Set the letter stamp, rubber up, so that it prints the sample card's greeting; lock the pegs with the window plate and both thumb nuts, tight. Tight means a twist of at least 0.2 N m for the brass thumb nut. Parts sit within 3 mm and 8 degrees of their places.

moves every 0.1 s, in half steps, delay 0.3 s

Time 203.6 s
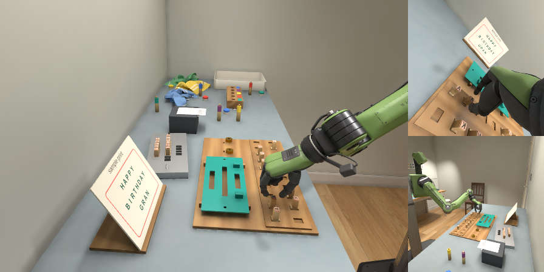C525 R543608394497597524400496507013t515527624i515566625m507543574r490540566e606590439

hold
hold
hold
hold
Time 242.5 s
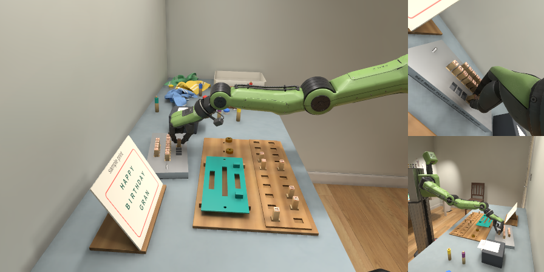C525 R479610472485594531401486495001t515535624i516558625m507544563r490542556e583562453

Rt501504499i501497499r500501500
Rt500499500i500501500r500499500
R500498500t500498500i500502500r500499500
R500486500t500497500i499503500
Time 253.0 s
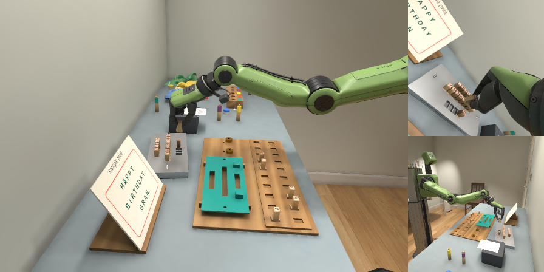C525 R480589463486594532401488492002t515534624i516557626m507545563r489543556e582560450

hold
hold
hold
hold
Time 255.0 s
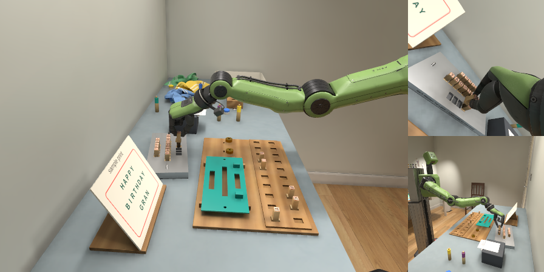C525 R479602467487594531401488496002t516534624i516557626m507545563r489543556e582564452

hold
hold
hold
hold
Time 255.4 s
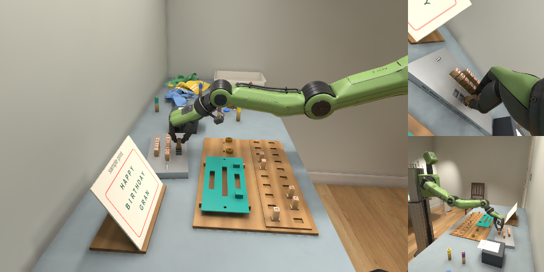C525 R479607467487594530401488495002t516534624i516557626m507545563r489543556e583565452

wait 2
R502500501
R500500503
hold
R502502501
R502504501
R500504500t501514496
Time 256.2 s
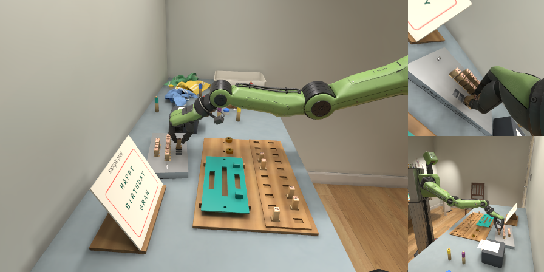C525 R479607467487594531401488496002t516534624i516557626m507545563r489543556e583565452

R500502500
R503502500
R503504500
R500506500
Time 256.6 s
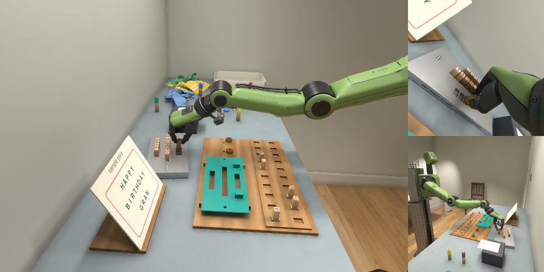C525 R479608468487594531401488496002t516534624i516557626m507545563r489543556e583565452

R498510499
R498510499
R498506499
hold
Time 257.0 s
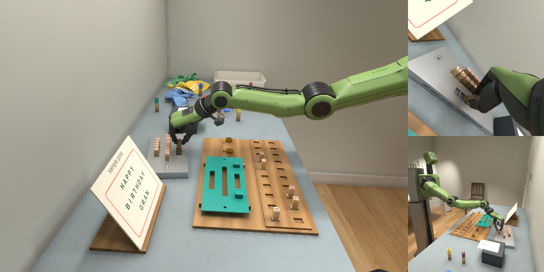C525 R480609467487594531401487496002t516534624i516557626m507545563r489543556e583565452

hold
Rt501510497i502489496
Rt500504499i500496499
Rt500499500i500501500
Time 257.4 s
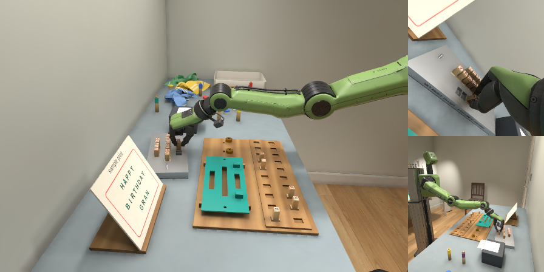C525 R479610467487594530401488495002t515534624i516557626m507545563r489543556e583565451

R500498500t500498500i500502500
R500488500t500497500i499503500
R500476500t500496500i499504500
R500460500t500496500i499506500m500498503r500498504
R500448500502500501500t500498500m500499504r501499505
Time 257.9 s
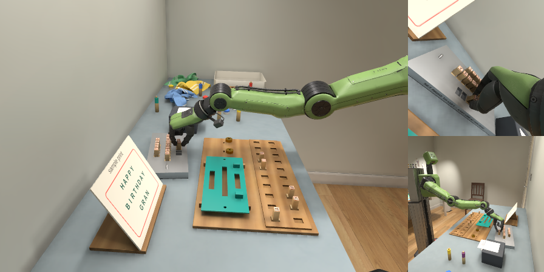C525 R479610467487594530401487495005t515532624i516559626m507545563r489543556e583565451

R500436500m500500505r500500506
R505434504501502498500m500500504r500499506
R525454527496514495500r500499505
R547482551493526492500m500498504
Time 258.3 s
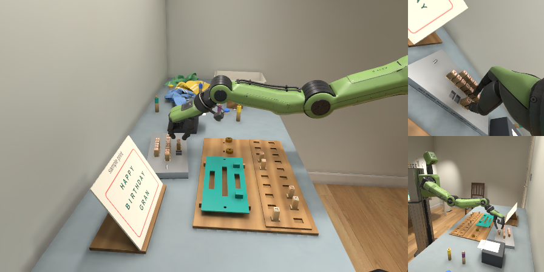C525 R479602467486594531401487496011t515528624i515564626m507544566r490541559e583564452

R559500561493530492500m499499504
R562500560495532491500
R566500556495532491500m500501502
R568500553496532492500
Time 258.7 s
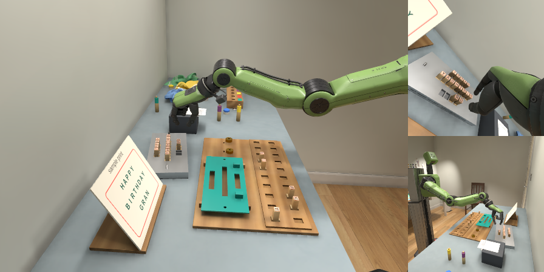C525 R484593472492595530401490505011t515528624i515566626m507543570r490541565e584565456

R570500547498532493500
R570500544499532494500
R572500541501532496500
R573500536502532497500
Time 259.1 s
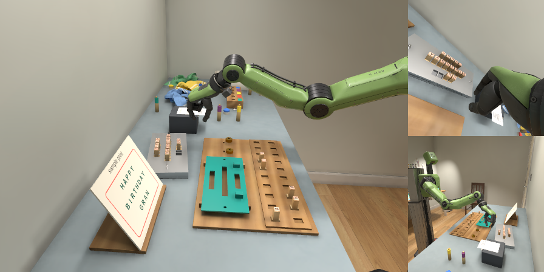C525 R498593484504596527404496528011t515528624i515566626m507543573r490541565e589571465

R574500532502532497500
R574500529504532498500
R574500525506530499500
R575502520507530500500
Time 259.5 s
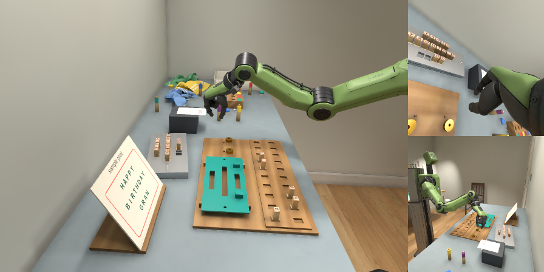C525 R513593492512596525413498549012t515528624i515566626m507543574r490541566e597575474

R576502516507530500500
R571500512507528500500
R545500507504516501500
hold
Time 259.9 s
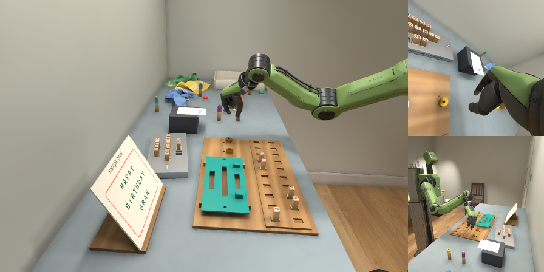C525 R529593497517595525426495567012t515528624i515566626m507543574r490541566e605578483

hold
hold
B499500503
B497500510
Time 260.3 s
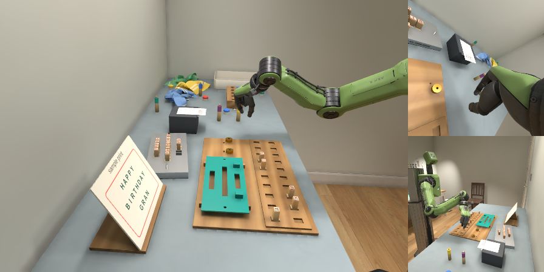C525 R539593499519594527435492576012t515528624i515566626m507543574r490541566e610579488

R500500500500500500500 B493500522
R501498498 B489500535
R501498498 B485499546
R501498498 B483499555
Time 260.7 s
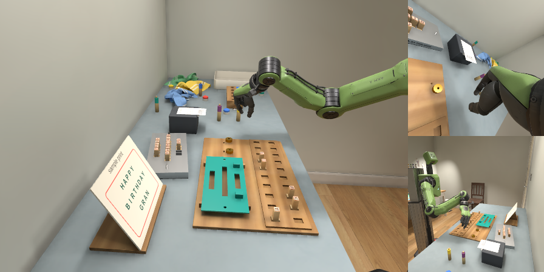C525 R538593498519594527434492575012t515528624i515566626m507543574r490541566e610579487

B480499563
R500500497 B478499570
B476498576
R501498498500500500500 B475498580
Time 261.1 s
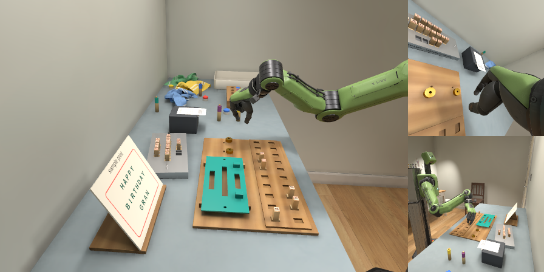C525 R533593480516594529426492566012t515528624i515566626m507543574r490541566e605579478

B474498581
B474498580
R500500500 B475498578
B476498574
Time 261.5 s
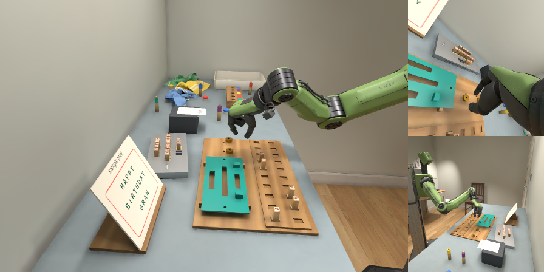C525 R529593448509594531413492549012t515528624i515566626m507543574r490541566e599579462

B478498569
B480499563
R500500500 B483499554
B486499544
